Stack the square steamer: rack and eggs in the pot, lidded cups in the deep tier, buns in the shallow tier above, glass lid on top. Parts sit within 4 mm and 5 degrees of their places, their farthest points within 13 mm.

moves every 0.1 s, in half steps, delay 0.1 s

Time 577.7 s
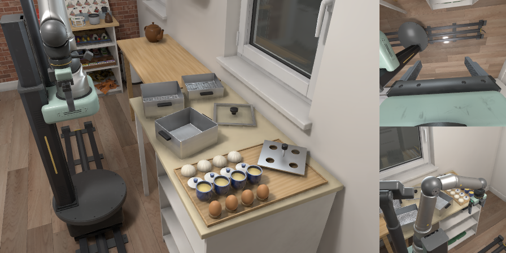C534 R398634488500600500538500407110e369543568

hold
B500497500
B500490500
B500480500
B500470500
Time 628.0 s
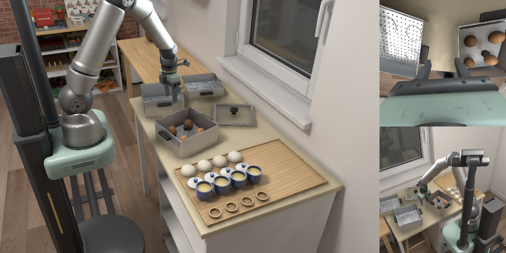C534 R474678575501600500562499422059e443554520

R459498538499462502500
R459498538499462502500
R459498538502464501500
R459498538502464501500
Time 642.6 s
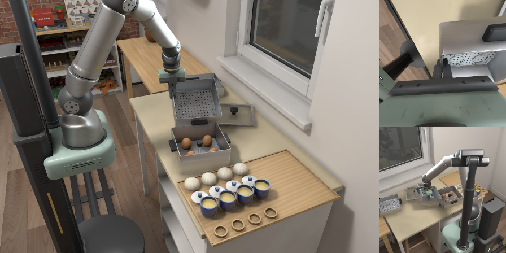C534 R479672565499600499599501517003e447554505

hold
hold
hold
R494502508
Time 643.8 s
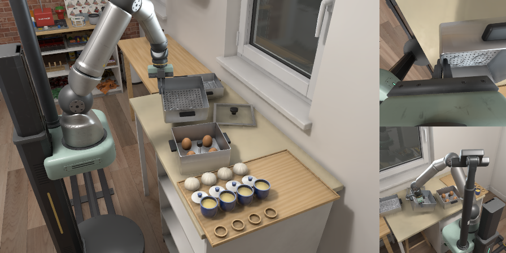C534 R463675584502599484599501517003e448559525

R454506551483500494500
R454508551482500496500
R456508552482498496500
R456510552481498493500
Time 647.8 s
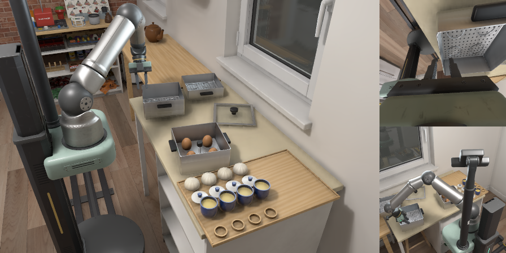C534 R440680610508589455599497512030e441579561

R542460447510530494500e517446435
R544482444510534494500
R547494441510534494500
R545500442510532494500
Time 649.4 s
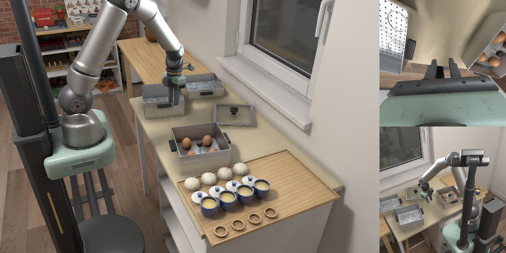C534 R482678559495599487560492420030e446555517

R549504442510534494500
R551504443510532494500
R551506443510532494500
R551510438510530494500
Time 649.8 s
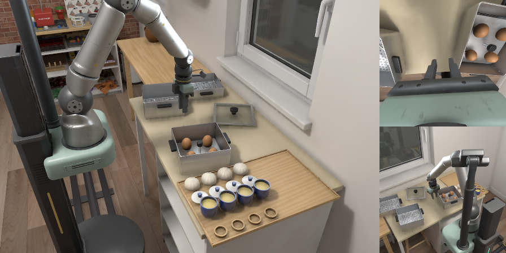C534 R494679546498600496537497407030e447555509

R550514440507526495500
R539520453504518497500
R527522469503508499500
R514514485
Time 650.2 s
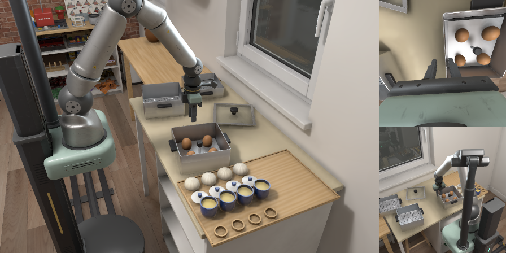C534 R502683536499600500523500403030e451556505

hold
hold
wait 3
R500502500
hold
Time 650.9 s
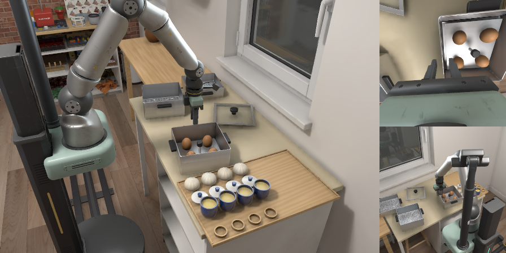C534 R503684535500600500523500403030e452557504

hold
hold
R499522502
R499544502
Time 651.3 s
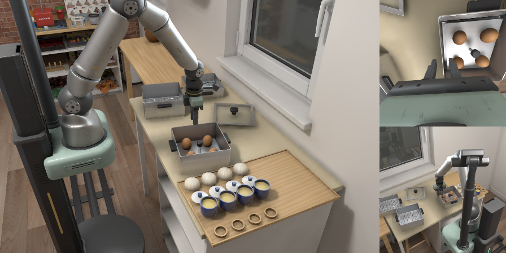C534 R503686535500600500523500403030e454558505

R499558502
R498560499
R498552499
R499536502
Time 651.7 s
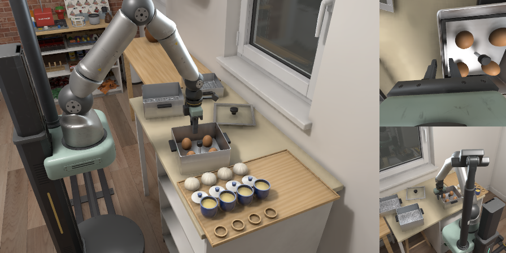C534 R503697535500600500523500403030e460563507

R500518500
hold
hold
R499500502
R499500502500502500470
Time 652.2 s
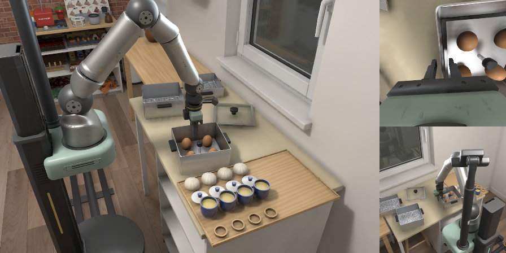C534 R503701535500600500523500403030e462565509

R500500500
hold
hold
hold
hold
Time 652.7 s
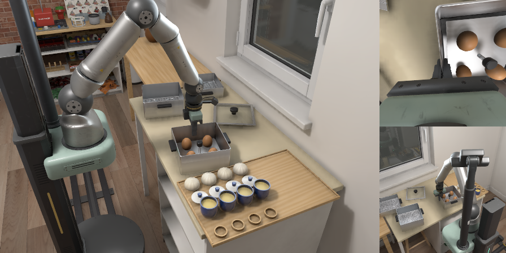C534 R503701535500600500523500403003e462565509

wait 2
R499500502
R496500504
R490500511500498500500
R484500519500496500500
R481500524500494500500
R479500530500492500500
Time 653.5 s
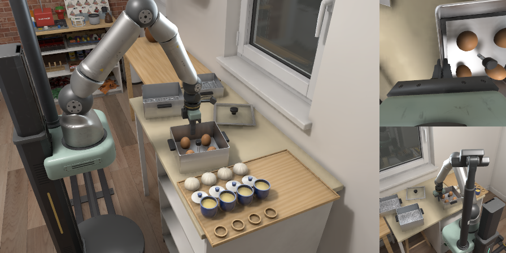C534 R501701538500600500525500403003e462565510

R475500532500490500500
R475500532500488500500
R476500530500488500500
R476500530500488500500
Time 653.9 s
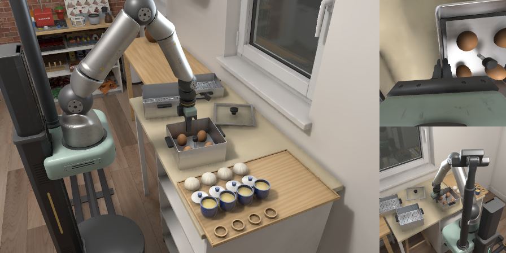C534 R495701545500600500533500406003e460564515

R475500532500488500500
R475500532500490500500
R476500530500490500500
R474500530500488500500
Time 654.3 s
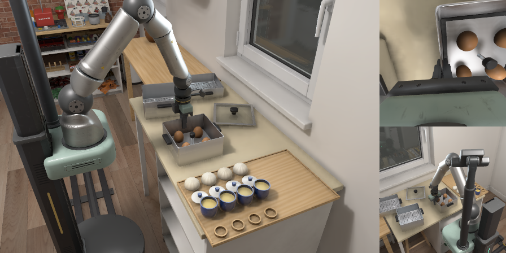C534 R490701551500600500541500409003e458564519

R474500530500488500500
R476500530500488500500
R476500530500488500500e496500512
R477500529500490500500
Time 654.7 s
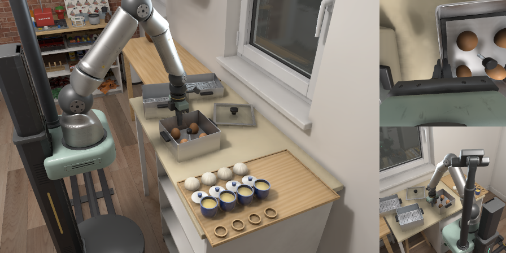C534 R485701557500600500548500412003e456564522

R479500525500492500500
R483500521
R488500514
R494500508
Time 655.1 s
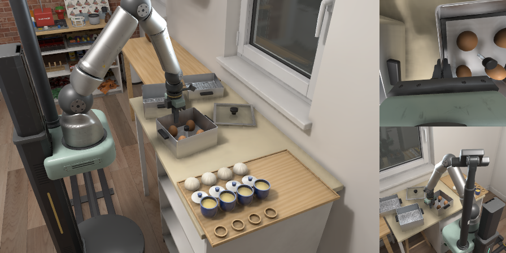C534 R481701561500600500551500414003e455564524

hold
hold
R500500500
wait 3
R500500500500500500540
R500500500500500500540
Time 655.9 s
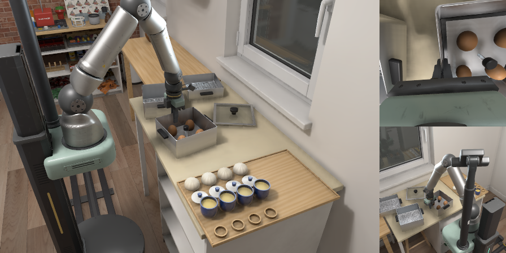C534 R481701561500600500552500414020e455564525

R500500500500500500526
hold
R500490500
R499468502
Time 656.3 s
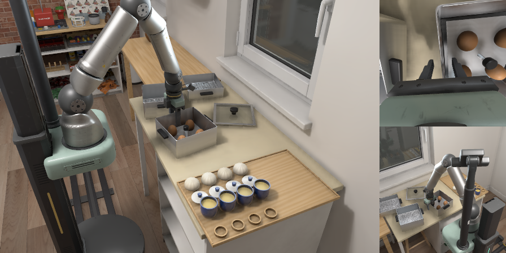C534 R481700561500600500552500414046e454563524

R501442498
R507420490
R518424473
R534458445
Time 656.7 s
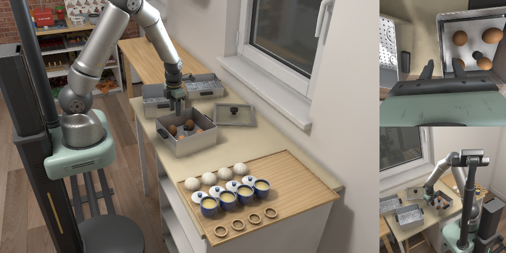C534 R483685559500600500552500414046e447555516

R544492426
R546508422
R540516433
R527524455
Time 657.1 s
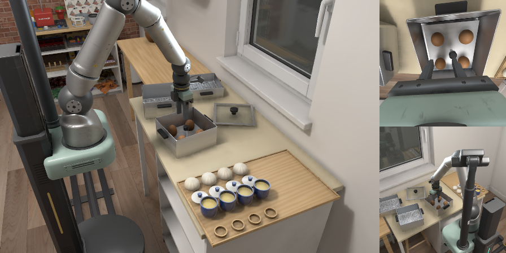C534 R492685543500600500552500414046e449555507

R514526476
R504516491
hold
hold
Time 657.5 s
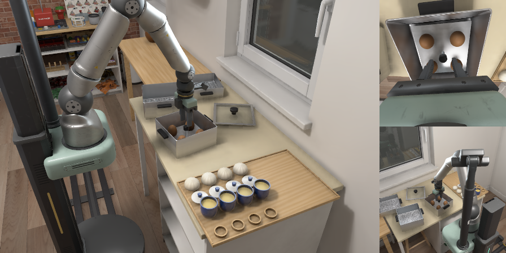C534 R494689540500600500552500414046e452557507

hold
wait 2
R501500498
hold
hold
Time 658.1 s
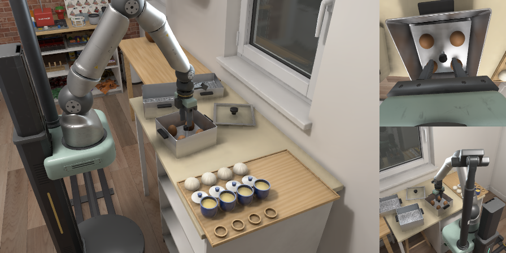C534 R494689539500600500552500414046e452557507

hold
R500524500
R501546498
R500550500
R500540500
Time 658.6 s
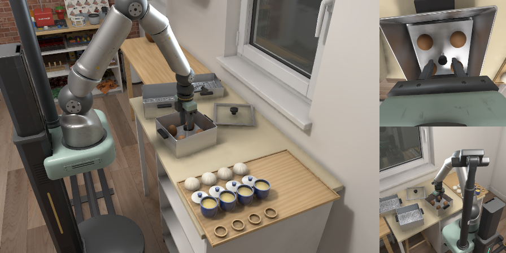C534 R494695539500600500552500414046e457561509

R500522500
hold
hold
R500500500
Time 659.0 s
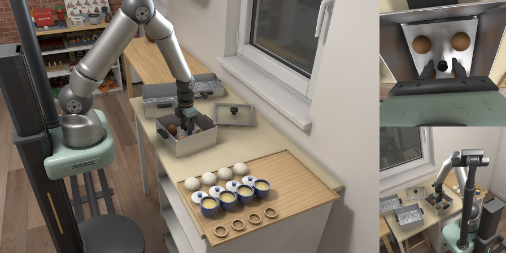C534 R494699539500600500552500414046e459563510

R500500500500500500460
R500500500500500500460
R500500500500500500468
hold
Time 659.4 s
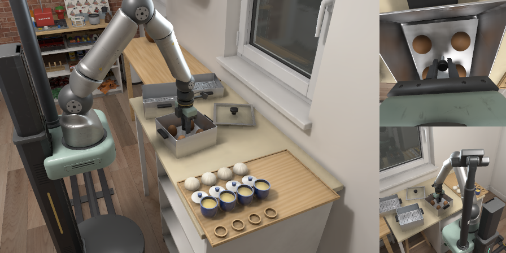C534 R494699539500600500552500414024e459563510

hold
hold
hold
R500496500
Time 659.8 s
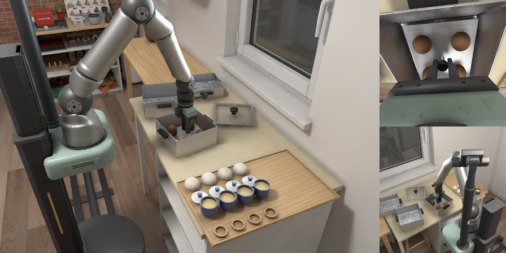C534 R494699539500600500552500414024e459563510

R499494502
R497494505
R497496505500498500500
R498498504
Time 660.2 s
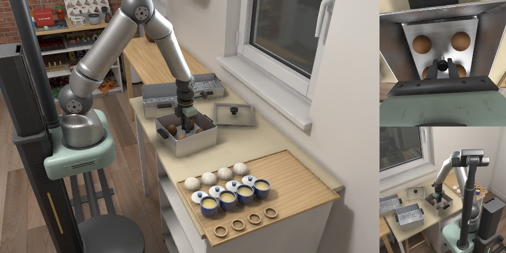C534 R494699540500600500552500414024e458562511

R499500502
R500502500
hold
R500500500
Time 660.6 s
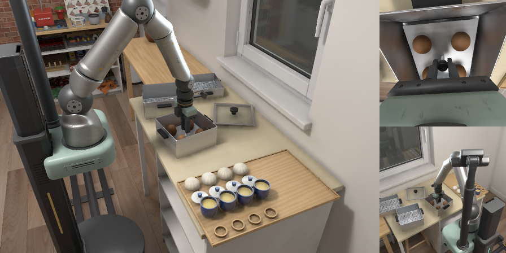C534 R494699540500600500552500415024e459563511

hold
hold
R500500500500500500522
hold
hold
